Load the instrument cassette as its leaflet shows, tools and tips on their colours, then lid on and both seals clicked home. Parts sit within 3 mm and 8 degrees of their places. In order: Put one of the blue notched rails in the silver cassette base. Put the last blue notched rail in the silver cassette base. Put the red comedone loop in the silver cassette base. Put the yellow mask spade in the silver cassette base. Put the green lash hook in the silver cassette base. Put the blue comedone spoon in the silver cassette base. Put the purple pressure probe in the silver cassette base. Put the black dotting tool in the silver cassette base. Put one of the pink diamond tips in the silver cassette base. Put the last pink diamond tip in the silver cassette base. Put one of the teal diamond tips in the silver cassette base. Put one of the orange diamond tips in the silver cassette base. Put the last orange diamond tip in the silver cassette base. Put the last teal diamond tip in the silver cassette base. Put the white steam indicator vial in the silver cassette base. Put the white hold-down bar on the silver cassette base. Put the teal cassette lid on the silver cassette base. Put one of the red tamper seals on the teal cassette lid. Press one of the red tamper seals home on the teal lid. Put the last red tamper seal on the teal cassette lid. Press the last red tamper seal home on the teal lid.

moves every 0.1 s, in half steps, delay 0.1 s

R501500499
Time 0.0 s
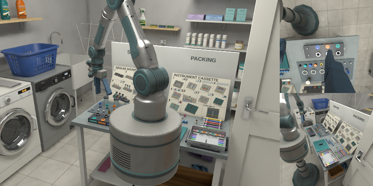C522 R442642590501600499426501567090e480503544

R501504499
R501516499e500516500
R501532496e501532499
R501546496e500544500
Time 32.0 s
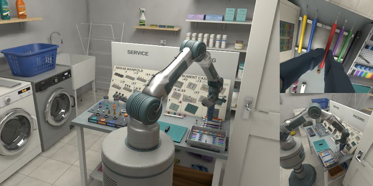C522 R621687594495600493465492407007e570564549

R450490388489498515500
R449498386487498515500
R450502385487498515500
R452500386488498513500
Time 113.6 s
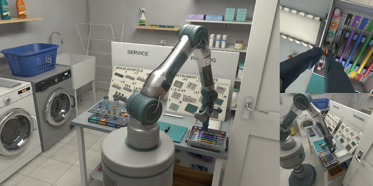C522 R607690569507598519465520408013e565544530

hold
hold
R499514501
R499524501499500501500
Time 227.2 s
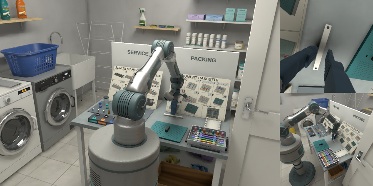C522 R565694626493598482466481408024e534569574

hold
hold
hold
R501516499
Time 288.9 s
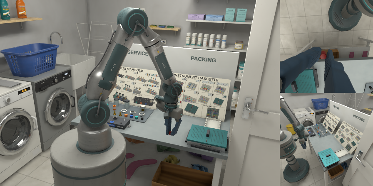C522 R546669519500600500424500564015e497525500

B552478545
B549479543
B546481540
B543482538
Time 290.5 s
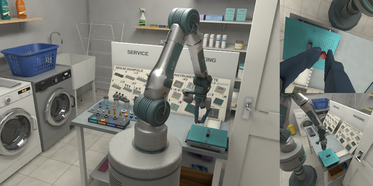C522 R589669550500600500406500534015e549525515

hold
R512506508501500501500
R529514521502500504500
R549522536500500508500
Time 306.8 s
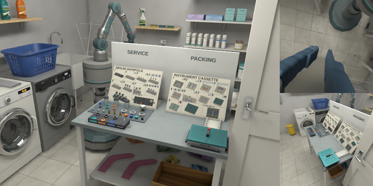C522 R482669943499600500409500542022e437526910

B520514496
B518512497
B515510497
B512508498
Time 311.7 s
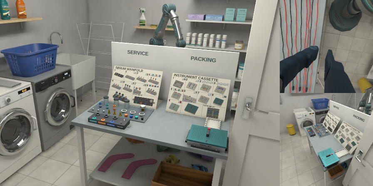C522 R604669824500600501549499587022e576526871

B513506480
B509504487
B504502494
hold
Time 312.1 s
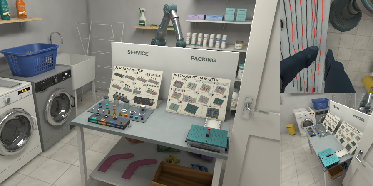C522 R604669818500600501554499584022e578526866

hold
hold
R513506480501496499500
R527514455504490498500
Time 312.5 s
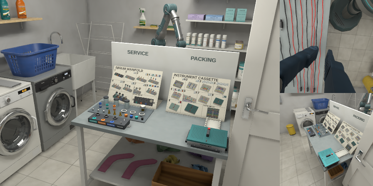C522 R604669818500600501554499584022e578526865

R546522425508484497500
R558526406508482494500
R566530395510480492500
R565530392511478494500
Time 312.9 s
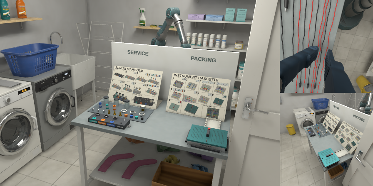C522 R614673800503600507543493590022e584534853

R565530392510478495500
R565530392510478495500
R568532392510478495500
R567532393510478495500
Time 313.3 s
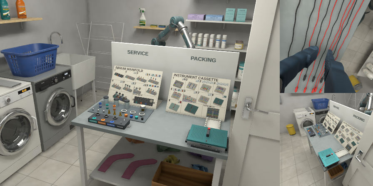C522 R628680777504599517528483595022e592553835

R558530406507480495500
R550526418506484497500
R542526430506486497500
R531530447504490498500
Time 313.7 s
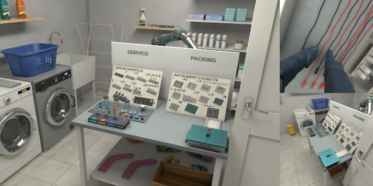C522 R640686757503597524514476596022e599580821

R518528468501494499500
R509514487
R503504497
R499500501499500499500
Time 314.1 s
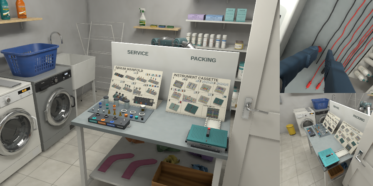C522 R643690751502597526510474596022e602600816

R499500501
R500506500
R501520501
R501534501
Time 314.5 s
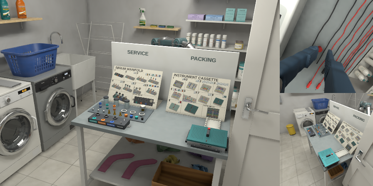C522 R644691751503597526510474596022e602601816

R501538501
R500536500
R500526500
R499518499
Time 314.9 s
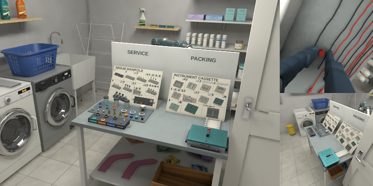C522 R644699751503597526510474596022e602607815

hold
hold
hold
R500500503499498499490
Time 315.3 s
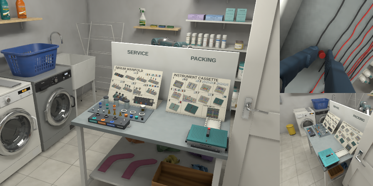C522 R644700750503597526510474596022e602610815

hold
R497500503500500500500
hold
hold
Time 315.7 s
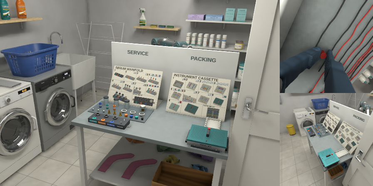C522 R644700750503597525509475596015e602609815

hold
R500498503
R500490503
R495480509
R483468528497500500500
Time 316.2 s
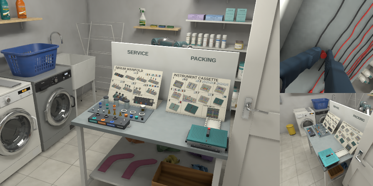C522 R644699750503597525509474596015e602609815

R473460548494500500500
R462458566492500500500
R454462577493500502500
R448462590493500502500
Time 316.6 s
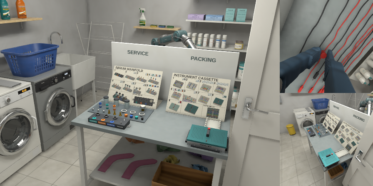C522 R638691761503598521509479597015e600583820

R444462598493498502500
R441460601492498503500
R440462602492500503500
R441462603492500503500
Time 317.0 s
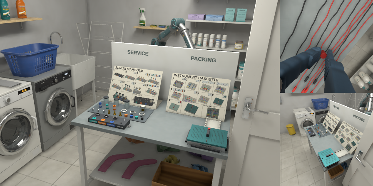C522 R627683781502599513509486599015e594557833

R441462601493500502500
R441460601493500502500
R441462601492500503500
R445464599492498503500
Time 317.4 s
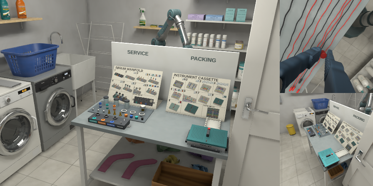C522 R615674802502600506509494599015e587538849

R448470593493498502500
R458484573496500502500
R471500550497500503500
R486506525499500501500
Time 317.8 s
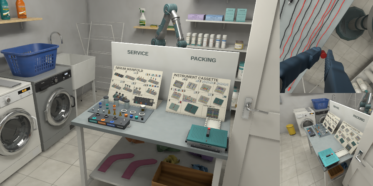C522 R605669820501600500508500600015e579526866

hold
hold
R499500501
hold
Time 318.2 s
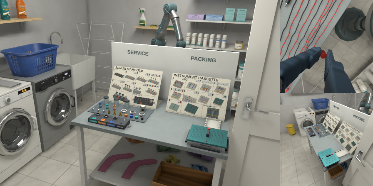C522 R604669821500600500508500600015e579525867

B499499502
B495497508
B491495515
B487492521
B483489528
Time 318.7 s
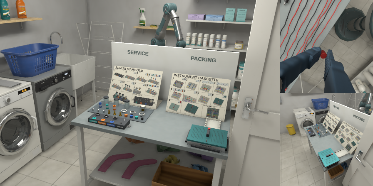C522 R604669824500600500506500600015e578525869

B478487535
B475485541
B471482546
B468479552
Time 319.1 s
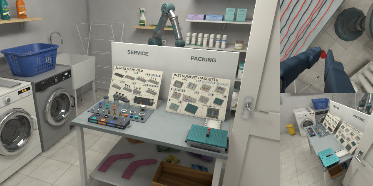C522 R604669835500600500496500600015e573525878

B465477558
B462475563
B459473567
B457472571
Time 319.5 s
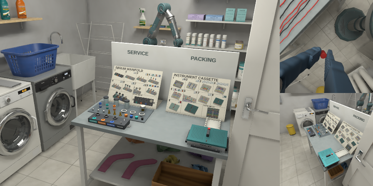C522 R602669854500600500479500598015e564525891

B455470575
B453468578
B452467581
B451466583
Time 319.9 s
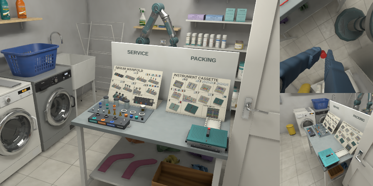C522 R594669878500600500458500591015e549525905

B449466585
B448465586
B449465586
B449465586
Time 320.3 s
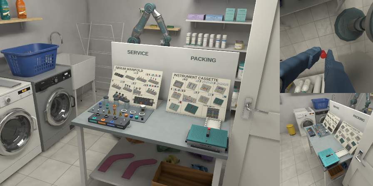C522 R579669902500600500437500578015e529525917

B449465586
B449465585
B450466583
B451467581
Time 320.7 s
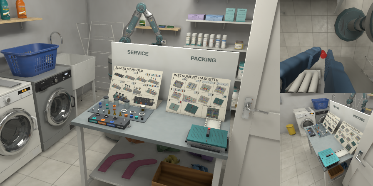C522 R558669922500600500419500559015e505525924

B453468578
B455470575
B457471572
B459473568
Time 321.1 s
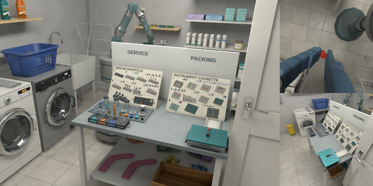C522 R534669934500600500408500539015e483525925

B462475563
B465477558
B468479553
B471482547
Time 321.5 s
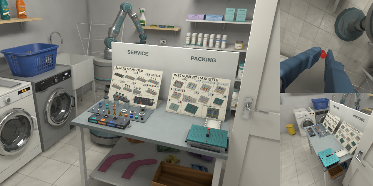C522 R514669941500600500402500521015e465525921

B475484541
B478487535
B482489529
B486492522
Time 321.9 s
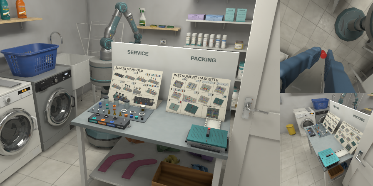C522 R500669943500600500400500508015e454525917

B491494515
B495497508
hold
hold
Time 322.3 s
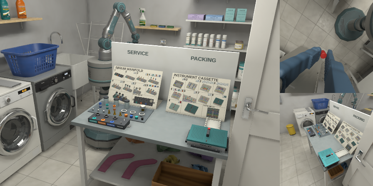C522 R494669943500600500400500503015e450525915

hold
B499500500
B498498501
B495496501
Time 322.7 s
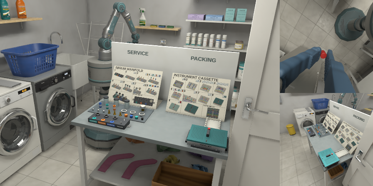C522 R494669943500600500400500503015e450525915

B492494502
B489492502
B487490503
B484488503
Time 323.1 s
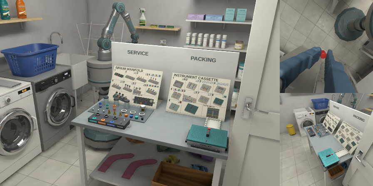C522 R492669940500600500400500503015e448525912

B481486504
B478484504
B476482505
B473480506
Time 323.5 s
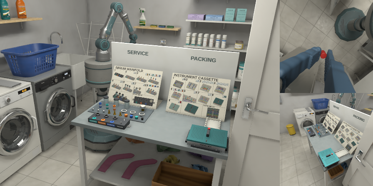C522 R487669932500600500400500502015e443525904

B470478506
B468477506
B466475507
B464473508
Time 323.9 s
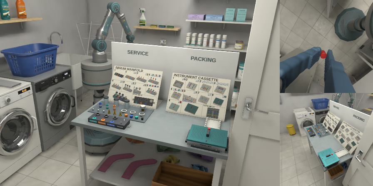C522 R479669920500600500400500500015e435525891

B461471508
B459469509
B456468509
B455466509
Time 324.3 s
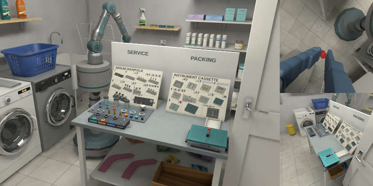C522 R469669904500600500400500498015e426525873

B453465510
B451463510
B449462510
B448461511
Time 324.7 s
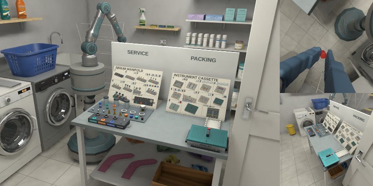C522 R457669883500600500400500495015e415525852

B446460512
B445459512
B443458511
B442457511
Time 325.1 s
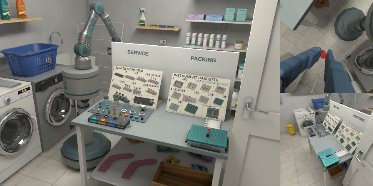C522 R444669859500600500400500491015e403525827

B441456512
B441455513
B440455513
B439454513
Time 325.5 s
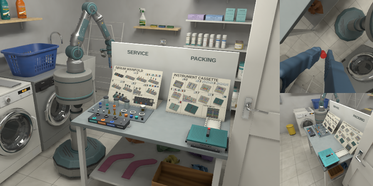C522 R431669833500600500401500488015e391525799

B438454513
B438454513
B438453513
B437453513
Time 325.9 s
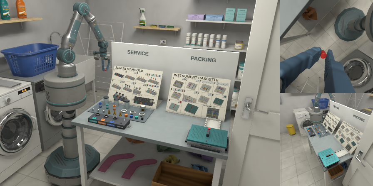C522 R418669805500600500401500484015e380525769

B437453513
B437453513
B438453513
B438454512
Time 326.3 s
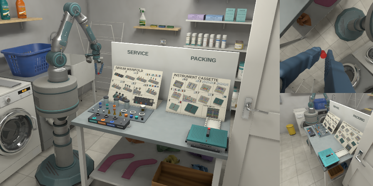C522 R406669775500600500402500480015e369525738

B439454512
B439454513
B440455513
B440456512
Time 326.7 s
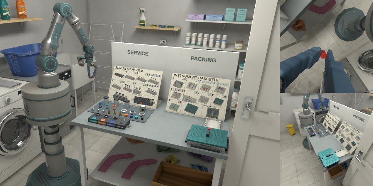C522 R396669746500600500403500476015e361525707

B441456512
B443457512
B444458512
B445459511
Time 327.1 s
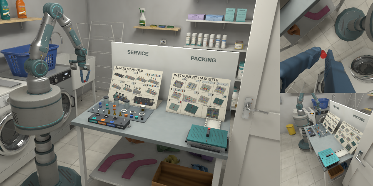C522 R387669718500600500404500473015e353525678

B446460511
B448461511
B450463511
B452464510
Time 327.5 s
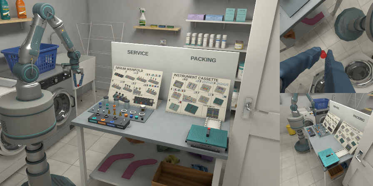C522 R379669692500600500405500470015e347525651

B453465509
B455466509
B457468509
B460470509
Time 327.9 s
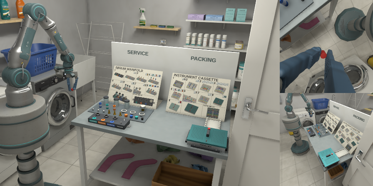C522 R374669669500600500406500467015e342525627

B462472508
B464473507
B466475507
B468477507
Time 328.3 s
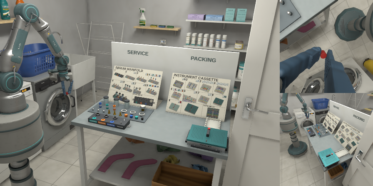C522 R370669650500600500406500465015e339525607

B471479506
B474480505
B476482505
B479484504
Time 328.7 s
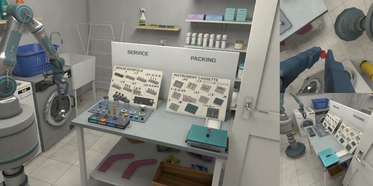C522 R367669635500600500407500463015e337525592

B481487504
B484489503
B487491503
B490492502
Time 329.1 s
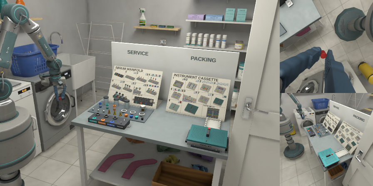C522 R365669626500600500408500462015e336525582

B493494502
B496497501
hold
hold
